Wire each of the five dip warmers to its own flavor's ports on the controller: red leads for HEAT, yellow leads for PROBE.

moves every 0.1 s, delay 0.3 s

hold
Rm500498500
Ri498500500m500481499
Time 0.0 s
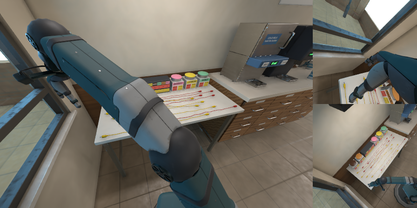C539 R417561331500600500417500555096t515488623i521606624m504606625e509549275 E512539

Ri496500500m500456485
Ri495500500m501444462
Rm502458456
Ri498500500m502481468
hold
Rm501498493
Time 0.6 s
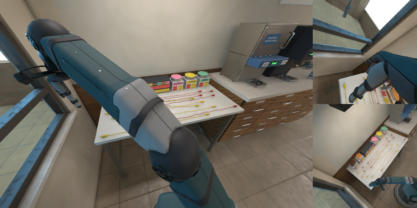C539 R417561331500600500417500555076t515488623i517605624m505553601e509549275 E512539

Rm500500495
R500498500
R500492500e500493500
R500485500e501484499
R501478500e500479500
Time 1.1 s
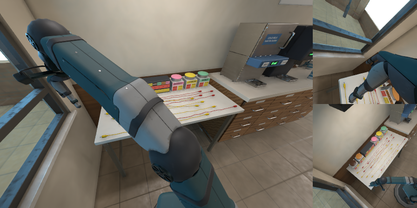C539 R417561331500600500417500555072t515488623i516605624m506543575e509549275 E512539

R501474500e497481502
R500475500e497481502
R500477500e498481501
R500478500e499480500
R500479500e501478500
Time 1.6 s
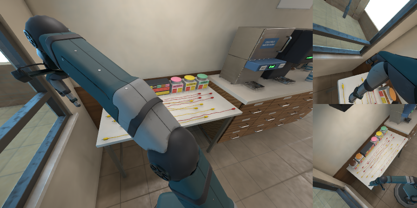C539 R417559331500600500417500555072t515488623i516605624m506544574e508551276 E512539

R500479500e501478499
R500479500e501478500
R500479500e501478500
R500479500e500478500
R501480500e502477499
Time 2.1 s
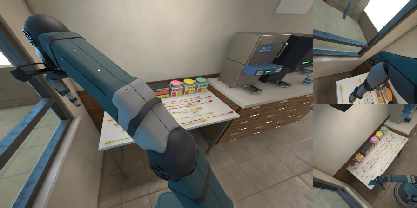C539 R417559331500600500417500555072t515488623i516605624m506544574e508551276 E512539

R501486500e505476497
Re504486497
hold
R500500500
hold
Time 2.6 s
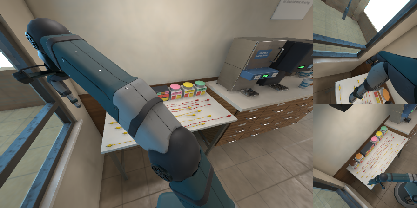C539 R417561331500600500417500555072t515488623i516605624m506544574e509550275 E512539

hold
R499509509499503501500t500504501i499496501
R497520519498507502500t500512501i499489501
R497530528497510504500t500512501i500489501
R497536532497511505500t500513500i500487500
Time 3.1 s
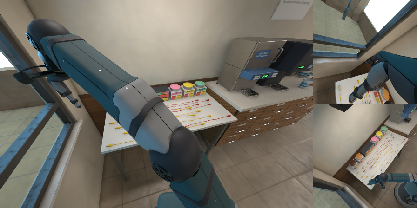C539 R416561331499600500417500555072t515488623i516605624m506544574e509549275 E512539

R499538535497512505500t500512500i500487500
R500540536497512505500t500513500i500487500
R503541535497512505500t500514500i500487500
R505541534497512505500t500512500i500488500
R508541533497513506500t500510500i500488500
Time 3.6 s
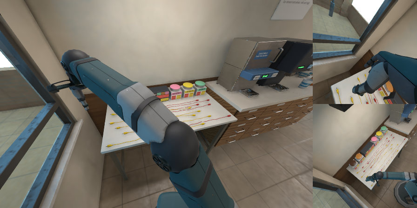C539 R415579347492600495429498571043t515506624i515586625m506544574e510550279 E512539

R510542533497513506500t500509500i500489500
R513542531497512506500t500509500i500495500
R515542529497512506500t500498500i500499500
R518542528497512506500t500508498i501489498m500500499
R520542527497512506500t500503500i500498500m500500501
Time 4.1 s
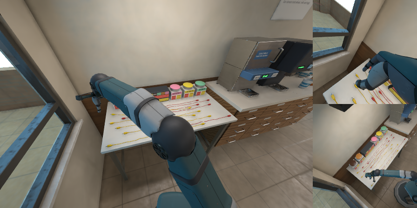C539 R417599363482598491446497584020t515522624i515569625m506544574e510553285 E512539

R522542525497513506500t501512497i501490497m500500499
R524542523498513507500t500500501i499504501m500500501
R526542521498513507500
R528542520497513506500
R530542518497513506500
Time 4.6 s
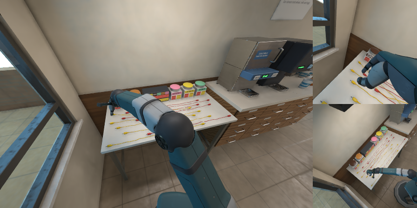C539 R426624378468594492469498595005t516532623i516560624m506544574e512556291 E512539

R532541515498513507500
R534540512498513507500
R535539510498513507500
R532535509498511506500
R526528507498509504500
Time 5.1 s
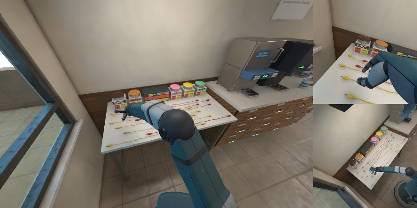C539 R441646387454589497493500600011t515528625i515565626m506544575e514558297 E512539

R516515504499505503500
R507505502500502501500
hold
hold
R500500500
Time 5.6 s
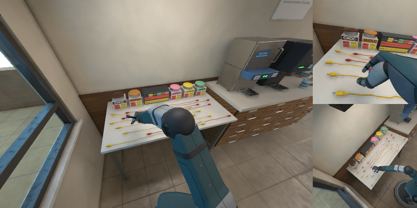C539 R453660391447585502509503600011t515528625i515565626m506544575e517561302 E512539

hold
B504500495
B516500482
R501500502 B533499465
R502501504 B545498451
R502501503 B550498446
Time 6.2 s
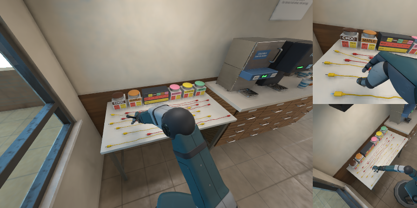C539 R453660391447585502509503600011t515528625i515565626m506544575e517561302 E512539

B547498450
B536499461
B519499479
R498499496 B508500497
B508500513
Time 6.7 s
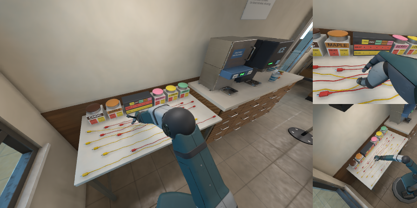C539 R453660391447585502509503600011t515528625i515565626m506544575e516561299 E512539

B515500527
R501501503 B523501539
R499500500 B529501550
B535502558
B540502566
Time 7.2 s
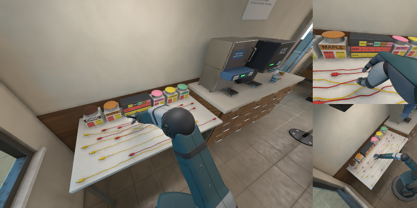C539 R453660391447585502509503600011t515528625i515565626m506544575e518561301 E512539

R500500501 B544503572
R499500500 B546503576
B547503577
B546503576
B544503573
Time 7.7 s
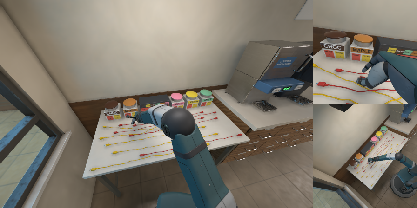C539 R453660391447585502509503600011t515528625i515565626m506544575e518561300 E512539

B542503569
R500500500 B538502561
B532502551
B525501541
R500499499 B518501530
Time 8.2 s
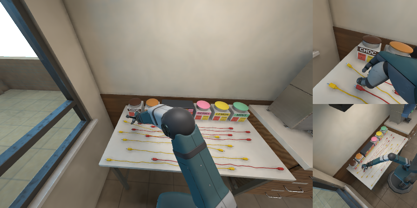C539 R453660391447585502509503600011t515528625i515565626m506544575e518561301 E512539

R501499500 B511501517
R502499500
hold
hold
hold
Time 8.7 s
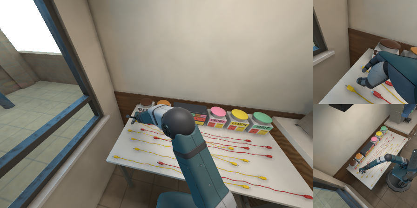C539 R453660391447585502509503600011t515528625i515565626m506544575e517561302 E512539

hold
R500500500
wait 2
B500500500 E494504
E473517
E444536
E420552
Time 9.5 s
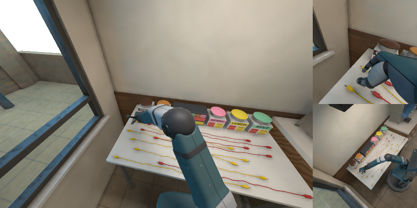C539 R453660391447585502509503600011t515528625i515565626m506544575e517561302 E512539

E414556
E431544
hold
hold
hold
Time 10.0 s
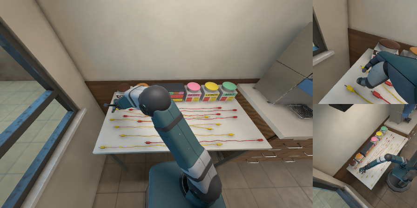C550 R410657374449585487481503598011t515528625i515565626m506544575e496558306 E496550

hold
hold
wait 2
R502509499
R504520497
R505529496
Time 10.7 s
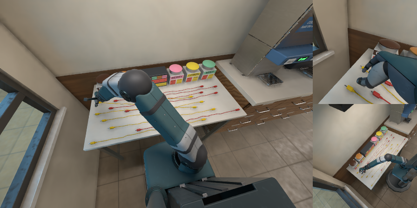C555 R391655361451585480467503594011t515528625i515565626m506544575e485556306 E488555

R506532496
R506530496
R505523497
R503513498
hold
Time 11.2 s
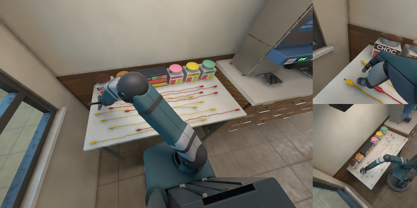C555 R393666359451585480467503594011t515528625i515565626m506544575e482560308 E488555

hold
hold
hold
hold
hold
R492502496498501502500
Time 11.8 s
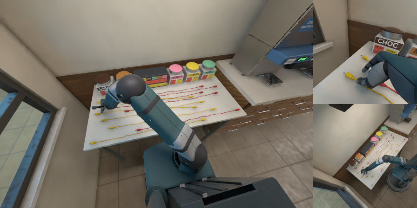C555 R394672358451585480467503594011t515528625i515565626m506544575e481563309 E488555

R483505492497502503500
R479510490497501504500
R480514491497501504500
R487515494498501503500
R495514498
R499508500
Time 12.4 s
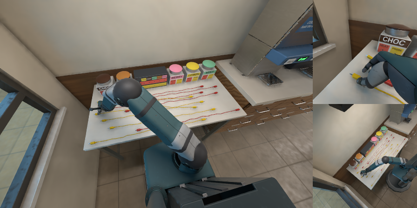C555 R387675355447582477468506595011t515528625i515565626m506544575e477566309 E488555

hold
R501503499
hold
Rt500506500i500496500
hold
Rt500506500i500495500
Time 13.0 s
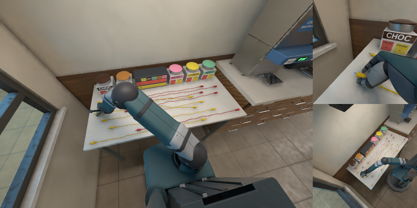C555 R384679354445580477469506595011t515528625i515564625m506544575e474571309 E488555

Rt500506500i500495500
Rt500501500i500499500
Rt501510497i502491497m500500498
Rt502519492i503482492m500500497
Rt502526489i504475489
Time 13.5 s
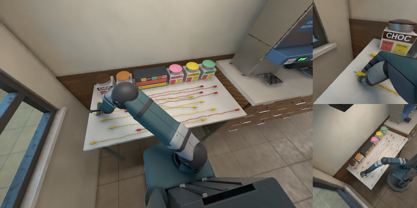C555 R384679354445580477469506595003t515534625i516560626m506544575e474571309 E488555

Ri504476489m500500497
Rt503524490m500500497
Rm500500497
Rm500500497
hold
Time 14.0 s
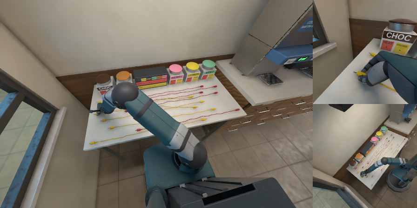C555 R384679354445580477469506595000t515536624i516559625m506544571e474571309 E488555

Rm500500497
R501501499
R501490500499501500500m500500497
R503477501498502500500
R512466505495506501500t503517493i503482493m500500497
R524464510493510501500t502510497i502489497
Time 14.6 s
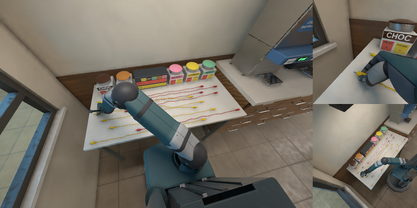C555 R384679354445580477469506595000t515536624i516559625m506544567e474571309 E488555

R536472516490514502500t502512496i502488496m500501498
R543482519489518503500t502515495i503485495
R547490521488519503500t502517494i503482493
R549494522488520503500t502520493i503480492
R550497522489521503500t503522491i503478490
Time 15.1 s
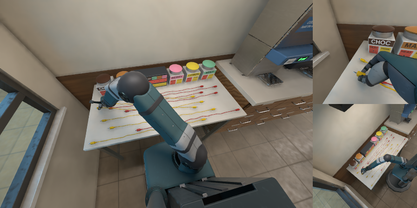C555 R396663359438575478486517598001t515536624i516559625m507545563e483559307 E488555

R550498522489521504500t504524490i505476489
R550500522489521504500
R550501522490522504500i498476488
R550501522490522504500t507524490i504476489
R550501522490522504500
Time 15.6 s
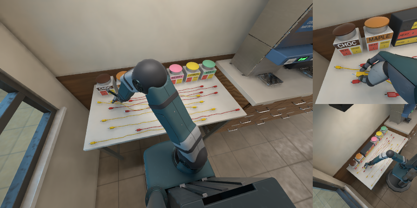C555 R421661370426567489521538590000t513537623i519559625m507545563e496550309 E488555

R551502522490523504500
R551503522491523505500
R550504522491523505500
R549506522491524505500
R549509522492524505500
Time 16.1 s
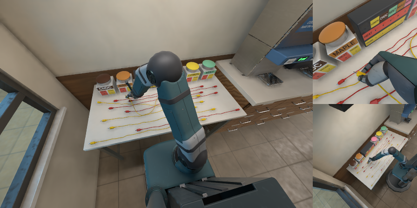C555 R447661382420560509549556566001t516536624i516558625m507545563e506546311 E488555

R548513522492523505500
R543518525493523505500
R535521529494521505500
R520520530495515504500
R507515527497508502500
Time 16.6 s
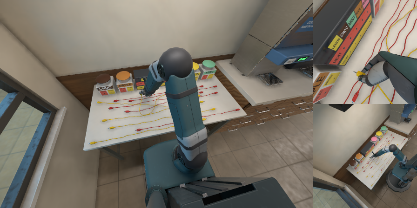C555 R472666394424555534565570531001t516536624i516558625m507545563e514546316 E488555

R501509518499503501500
R501504509
R501501503500501500500t502518493i503483493
R501500501t502511497i502490497
hold
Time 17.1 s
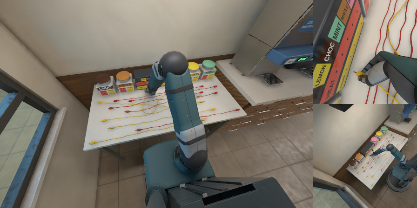C555 R478673406429554545565574514001t516536624i516558625m507545563e515554326 E488555

hold
hold
R499501505502498499500
R497502511503496498500
R497502512502497498500
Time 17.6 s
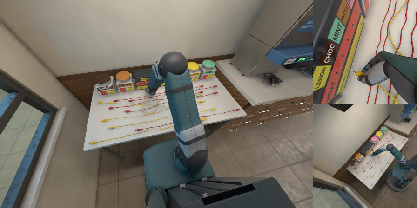C555 R478674408429554546565575514002t516536624i516560625m507545563e515555327 E488555

R497501510501498499500
R498500508
R499500508
R499500505
R499500503
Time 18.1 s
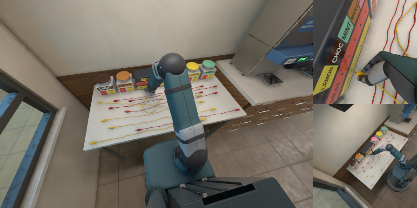C555 R477674412428554544566573519002t516536624i516560625m507545563e514557330 E488555

R500500502
hold
Rt502513496i502486495
Rt502516494i502483493
Rt503519492i503480491
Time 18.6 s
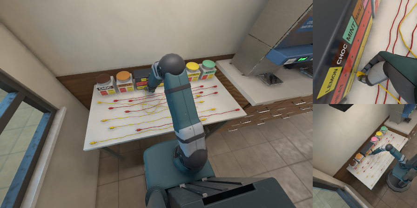C555 R477674414428554544566573519002t515536624i516560625m507545563e514558331 E488555

R499499504497501499500t504522491i504478490
R498497507494502499500t503515494i503485494
R497497508494503499500t503512496i502488496
R497498507496503500500t504514495i503486495
R497498507497503500500t504517494i503483493
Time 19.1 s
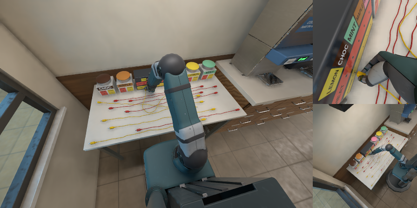C555 R476674415429556543567573516001t515536624i516559625m507545563e514558331 E488555

R497498508497503500500t505519493i503480492
R497499508497503500500t505522492i503478491
R497498508t507524490i505476489
R497499508500501500500
R496500509t508523491
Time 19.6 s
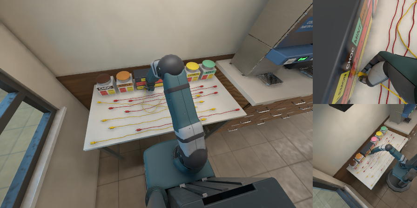C555 R476674417431560542568573506001t513536624i516559625m507545563e513560332 E488555

R496500509
R497501507
R497500506
hold
hold
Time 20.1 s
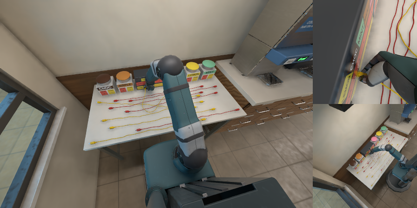C555 R475674419432560542568573505000t512537623i516559625m507545563e513561333 E488555

R497500504t505512496i502487496
R498500501t500499500i500499500
R498500500t500498500i500502500
R498500499t500496500i500504500
R499500499500500500500t500496500
hold
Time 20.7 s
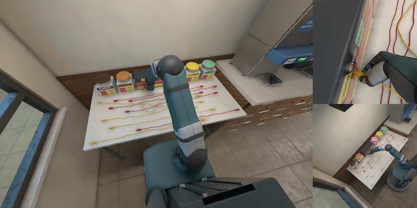C555 R475674418432560542568574505002t512536624i515561626m507545563e513561332 E488555

hold
Rt501497500m500500502
R502499499t502497501m500497504
R511492493501499499500m500500505
R522483487502497498500t502499501i500501500m500498506
R534476481503491495500m500500507
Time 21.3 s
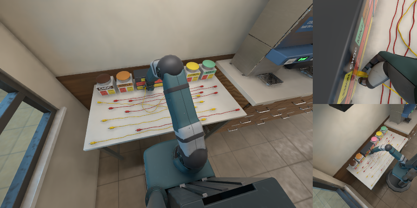C555 R475674418432560542567574505009t512531624i516564625m507545563e513560332 E488555

R543475479505485491500t501500500
R548478478506480488500m500501504
R551481480507477486500
R553485485507477484500
R555489490506477483500
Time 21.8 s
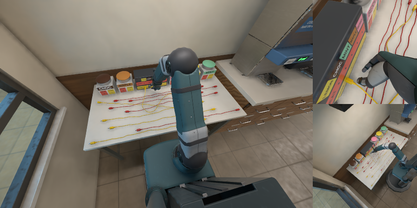C555 R491664409432564535572566521010t515529625i516566626m507543572e521550324 E488555

R557492495506477482500
R558494497505478481500
R558496499504479481500
R558497501503479480500
R558498502503479480500
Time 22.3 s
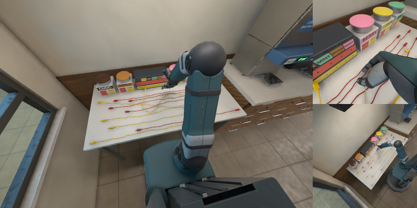C555 R520658402443581516571538559011t515529624i516566626m507544574e533541314 E488555

R558499502502479479500
R557500502500479479500
R555501502499479479500
R554502500499479479500
R554503499499480479500
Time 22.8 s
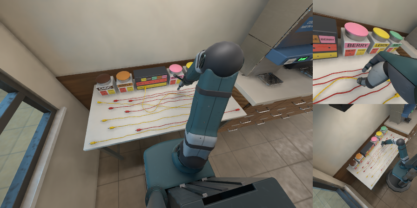C555 R551657402473596504551512585011t515529624i516566626m507544574e543541313 E488555

R553505498498480479500
R551508497497480478500
R548513495496480479500
R542520494496481480500
R527527496497485485500
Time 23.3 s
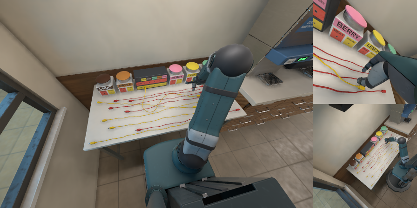C555 R580659402511599497518501598011t515529624i516566626m507544574e551543315 E488555

R513530498498490490500
R505520498499494495500
R501507499
R500501499
R500500500500500500500
